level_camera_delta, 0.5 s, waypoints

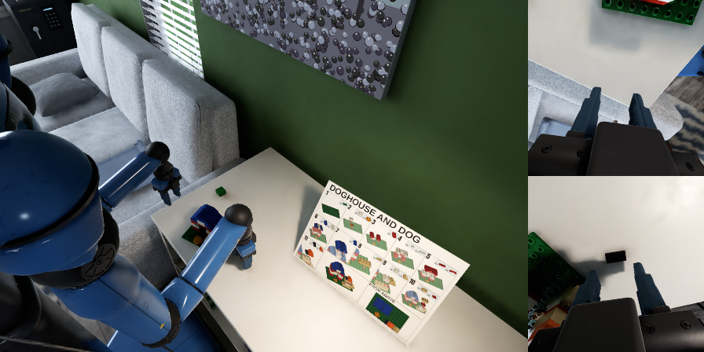R -73 927 524, 0 100 0, 55 0 -84, 47. L -348 905 766, -1 100 0, -51 0 -86, 41. Base. Camera 978, 0 72 70, 100 0 0

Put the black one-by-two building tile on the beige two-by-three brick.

R501538500499502499500 L500500500 B500500500
